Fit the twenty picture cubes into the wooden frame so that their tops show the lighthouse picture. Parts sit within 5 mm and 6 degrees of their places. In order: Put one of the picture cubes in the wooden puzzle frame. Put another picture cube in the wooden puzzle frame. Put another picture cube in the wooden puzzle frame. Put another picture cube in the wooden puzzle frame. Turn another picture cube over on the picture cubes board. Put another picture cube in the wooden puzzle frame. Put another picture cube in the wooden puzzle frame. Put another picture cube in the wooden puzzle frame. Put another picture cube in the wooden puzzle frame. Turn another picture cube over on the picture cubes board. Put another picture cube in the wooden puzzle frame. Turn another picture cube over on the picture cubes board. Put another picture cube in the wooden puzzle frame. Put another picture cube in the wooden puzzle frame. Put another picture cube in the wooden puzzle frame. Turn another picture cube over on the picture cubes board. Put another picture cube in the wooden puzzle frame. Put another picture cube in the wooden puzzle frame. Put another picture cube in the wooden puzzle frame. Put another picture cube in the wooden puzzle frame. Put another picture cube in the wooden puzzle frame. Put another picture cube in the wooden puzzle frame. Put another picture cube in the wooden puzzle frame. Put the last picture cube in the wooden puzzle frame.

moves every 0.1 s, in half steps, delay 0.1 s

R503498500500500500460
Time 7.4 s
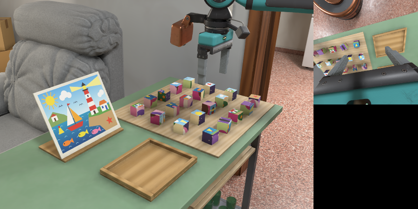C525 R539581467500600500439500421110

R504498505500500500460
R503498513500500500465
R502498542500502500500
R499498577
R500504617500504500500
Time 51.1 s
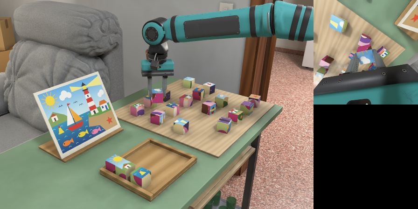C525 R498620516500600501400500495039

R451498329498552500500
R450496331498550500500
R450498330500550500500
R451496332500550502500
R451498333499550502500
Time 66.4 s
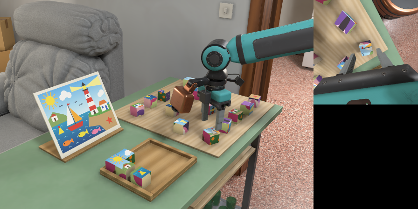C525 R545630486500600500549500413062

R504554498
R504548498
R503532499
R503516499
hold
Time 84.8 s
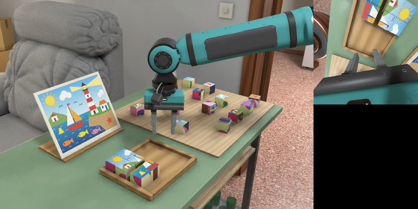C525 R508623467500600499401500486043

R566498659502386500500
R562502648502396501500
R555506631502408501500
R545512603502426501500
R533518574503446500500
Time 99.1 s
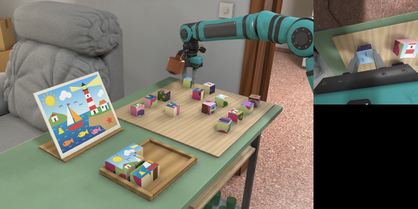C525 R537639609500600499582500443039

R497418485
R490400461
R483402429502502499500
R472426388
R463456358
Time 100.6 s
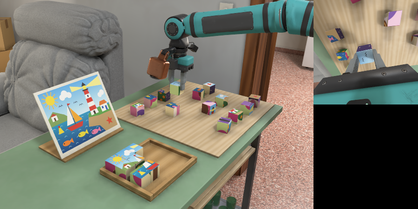C525 R516620532500600500581500441039

R454498325
R454498325498502501500
R454498325
R456496324
R455498324
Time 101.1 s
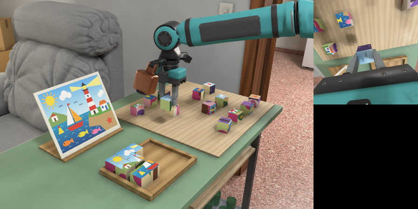C525 R508620501500600501580500440039

R454498325
R455498329498502501500
R457498335
R462502352
R468508371
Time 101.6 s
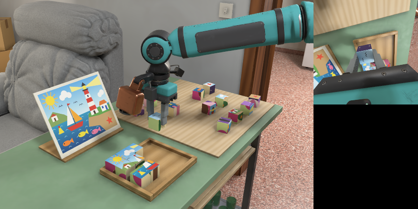C525 R499620466500600501580501440039

R476514405
R485518436
R492520466
R498520484
R501516494
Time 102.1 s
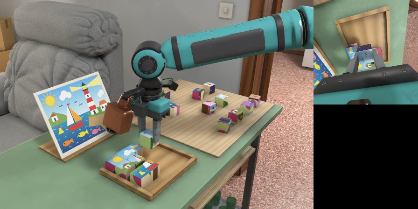C525 R494623450500600500580500440039

R502510499
hold
R503502500
hold
hold
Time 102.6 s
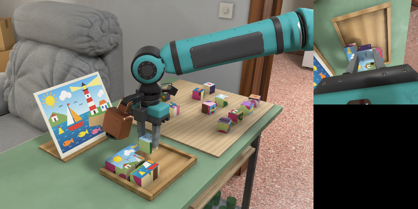C525 R494625450500600500580500440039

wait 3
R502496503
hold
hold
R504498502
hold
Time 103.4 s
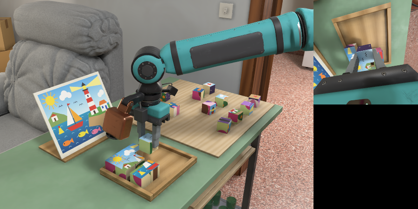C525 R494626450500600500580500440039

hold
R503496500
hold
R503504500
R503516500
R503534500
R502548499
R502554499
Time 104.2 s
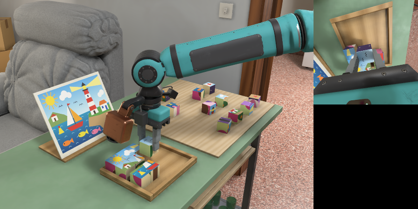C525 R494630450500600500580500440039

R502552499500500500500
R501540502
R500528500
R498514501
R497506500
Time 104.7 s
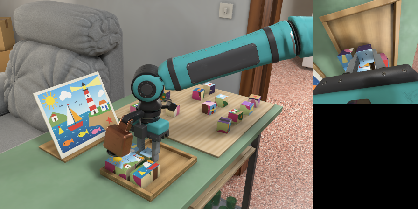C525 R494639450500600500580500440039

hold
hold
hold
R503498500500500500510
R503498500500500500503
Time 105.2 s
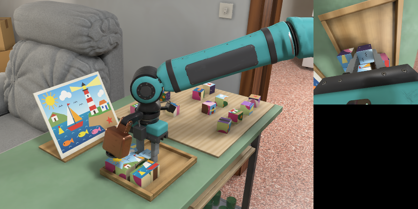C525 R493639450500600500580500440048

R503496500
R501488502
R503476500
R503450500
R506424501498502501500
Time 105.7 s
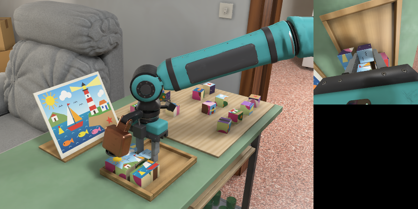C525 R494636450500600500580500440042

R517412512495510504500
R535420526489520508500
R563444552482538519500
R593466574475554529500
R617484593470568539500
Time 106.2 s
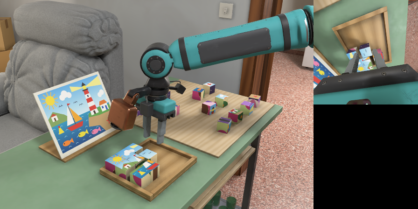C525 R501623457491599492568500427042

R630492603470578546500
R635496610475582551500
R637498612480582553500
R639498612489582556500
R639500612494582556500
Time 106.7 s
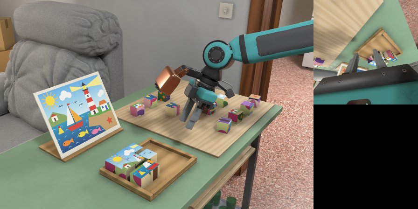C525 R527622478452587490519500402042

R637500610501582557500
R634500608508582556500
R621502596512574549500
R605506583515564542500
R579510562513548529500
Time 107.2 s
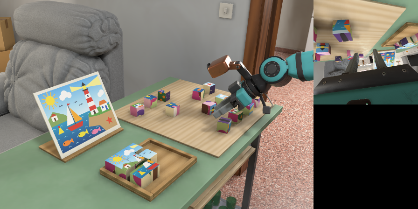C525 R553623499428564525466499406042

R552512544511532519500
R530514524509518511500
R513512513
R506512506
R502508503
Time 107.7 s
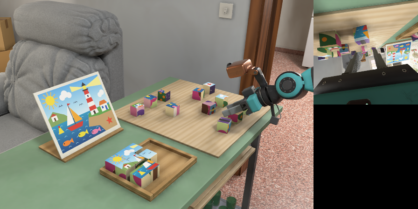C525 R559626505427556539453500412042

hold
R502502499
hold
hold
hold
hold
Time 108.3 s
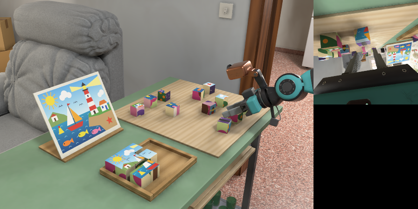C525 R560626505427556539453500412042

hold
R499498498
hold
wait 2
R502514499500500500520
R502532499
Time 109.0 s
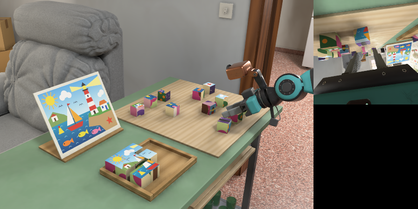C525 R559627505427556539453500412053

R502554499
R502566499
R502558499500502500500
R503542501
R503522501
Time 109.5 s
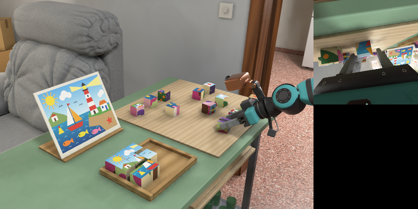C525 R559638504427556540452500412062

hold
hold
hold
hold
hold
R502498499500500500472
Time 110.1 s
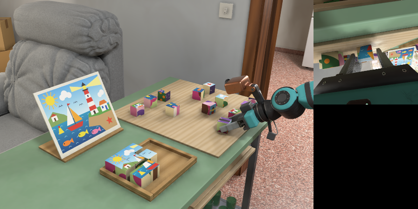C525 R559639505427556540452500412062

hold
hold
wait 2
R502498499500500500493
R502494499500500500504
R502486499
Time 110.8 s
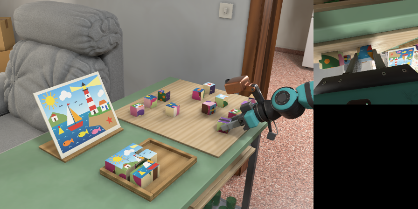C525 R559639505427556540452500412039

R499472498500498500500
R499456498
R500444497499500498500
R498436494495500493500
R495436489490500482500
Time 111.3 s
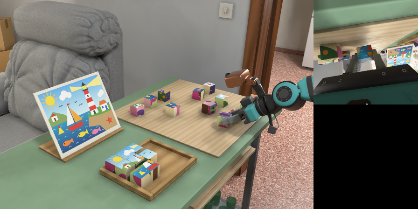C525 R559631504428557538453500412039

R490442485484500470500
R485458479476502454500
R480476475470502441500
R477488470464502432500
R475494466463500429500
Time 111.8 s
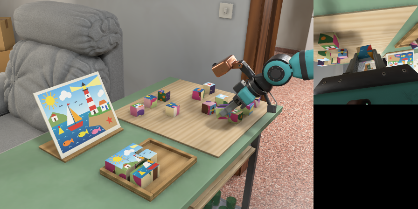C525 R556624500450582527453500412039

R474496464460500428500
R475498464460498426500
R474498465460500426500
R473498462459500427500
R474498462458500427500
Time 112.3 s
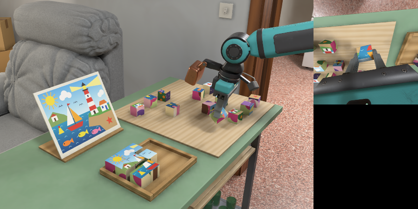C525 R551624494496600503452501412039

R474500462460500428500
R474506464461498430500
R476516467464498438500
R483534475471500450500
R488550479478500462500
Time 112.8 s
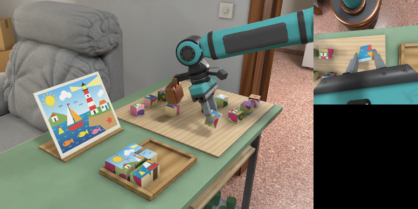C525 R546626487540589479453501412039

R494560487486500478500
R497560493491500489500
R500552496496500495500
R501538497
R502526499
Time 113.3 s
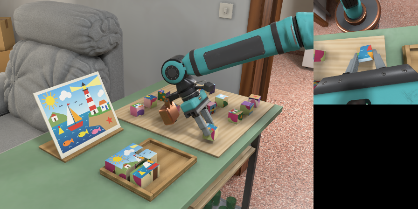C525 R545637485549583474453500412039

hold
R501506502
hold
hold
R502498499
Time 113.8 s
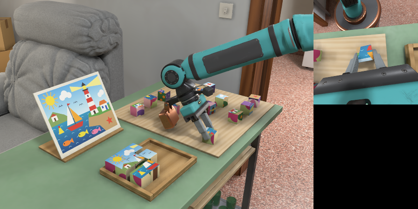C525 R545639486550583474453500412039

hold
R502498499500500500523
hold
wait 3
R502492499
R502484499
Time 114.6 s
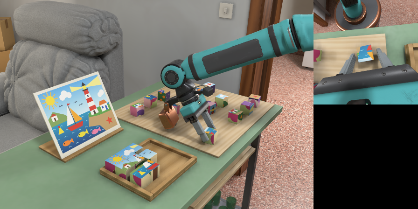C525 R544639486550583474453500412062

R502466499
R503446501
R503442501502510504500
R503450501504522509500
R504468498511546515500
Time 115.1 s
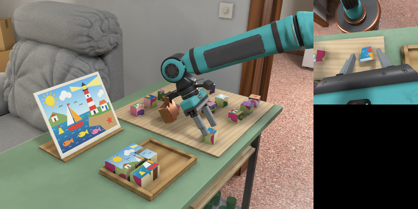C525 R544632486548583473451500413062

R504482500517570521500
R503492501525590523500
R501494502530602525500
R500496500536608521500
R500496500539610518500
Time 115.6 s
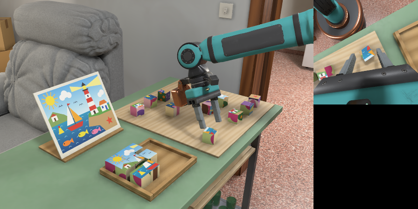C525 R545629486520593468413501450062

R500498500542610511500
R502498501541606503500
R502498500537598498500
R500496500532586496500
R500498498526566496500
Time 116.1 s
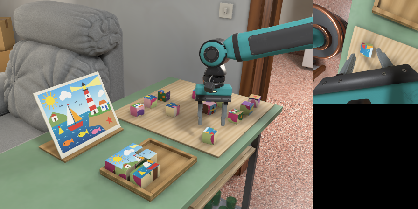C525 R544629486499600492404501528062

R502498499517546495500
R502498499509526496500
hold
R502498499502504499500
hold
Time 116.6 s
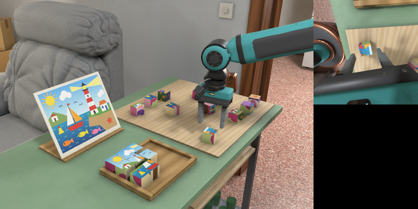C525 R544629486500600500412500547062

hold
hold
R502510499500502500500
R502526499
R502544499
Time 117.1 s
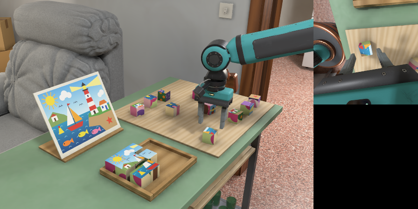C525 R544630486500600500412500548062

R502554499500502500500
R502548499
R502532499
R502516499
hold
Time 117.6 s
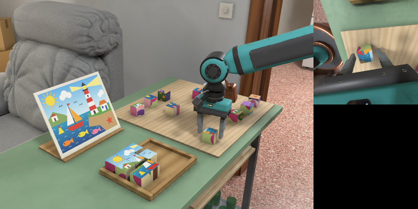C525 R544639486500600500413500549062

hold
hold
hold
R502498499500500500472
hold
hold
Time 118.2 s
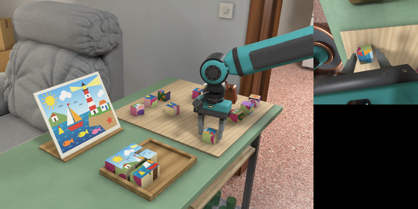C525 R544639486500600500413500549039

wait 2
R502498499501500502493
R502498499501500502504
hold
R503492501500500500500
R503484501
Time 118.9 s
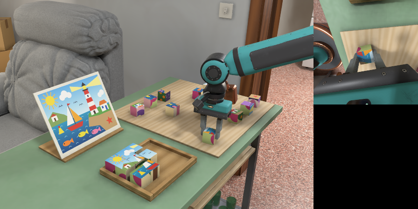C525 R544639485500600500413500549039

R502462499
R497432495
R486410483500502500500
R468400463500504500500
R444416437500506500500
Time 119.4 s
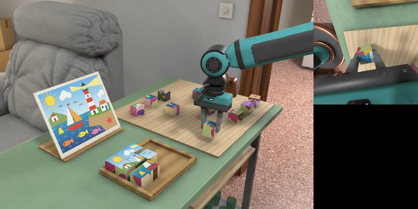C525 R543629484500600500413500549039

R420444412500508500500
R403470392498510501500
R393488382498510501500
R390496380498512501500
R392498379498512501500
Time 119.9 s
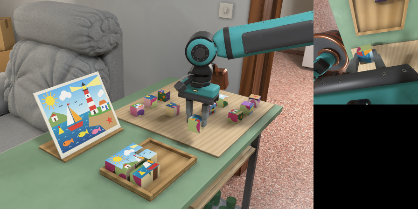C525 R526619466500600501416500554039

R399502387498510501500
R412506400498508501500
R430514422498508501500
R453518445
R471520467
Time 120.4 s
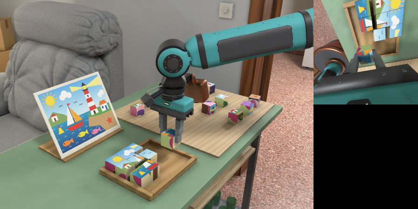C525 R507621446500600501420500560039

R487520482
R495518494
R500514497
R502508499
hold
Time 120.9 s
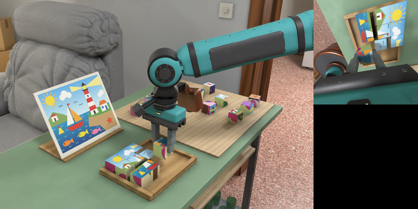C525 R504625442500600500420500561039

R503500500
hold
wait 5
R504496502
hold
hold
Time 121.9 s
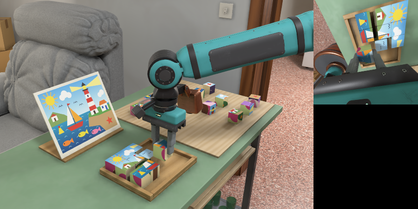C525 R505626443500600500420500561039

hold
hold
R502506499
R502516499
R502536499
R503550500
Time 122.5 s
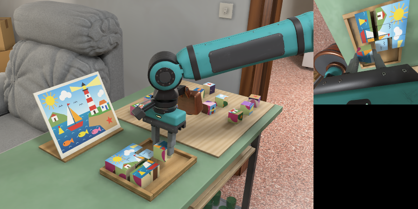C525 R505628443500600500420500561039

R503556500
R503552500
R501538502
R497526502
R492512506
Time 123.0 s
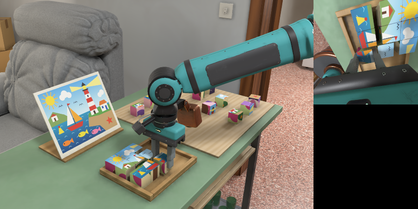C525 R504638443500600500420500561039

R486506508
R486500508
R488498507
hold
hold
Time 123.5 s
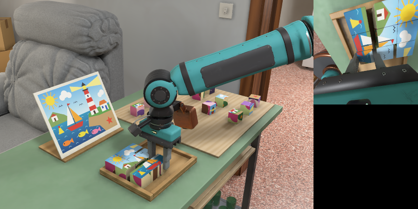C525 R502639444500600500420500561039

hold
hold
R503498500500500500510
R503498500500500500503
R503492500
R503484500
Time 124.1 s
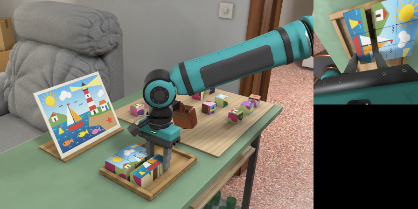C525 R501639444500600500420500561042

R503460500
R503432500
R507416510502496499500
R515414526505490496500
R529434555511476492500
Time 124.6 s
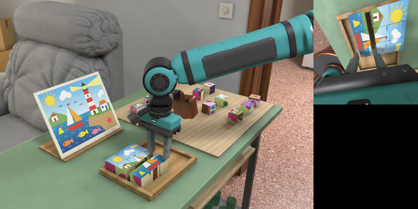C525 R502628445501600501419500559042

R548458589519462489500
R562480618525450487500
R571492635531442486500
R578496644535438489500
R580496649537436490500
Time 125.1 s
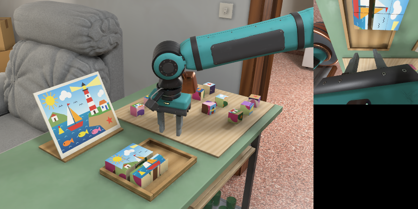C525 R513623467505598518404500530042

R581496650538436493500
R581496651540436496500
R579498649541436501500
R580498650541434505500
R582498650540434508500
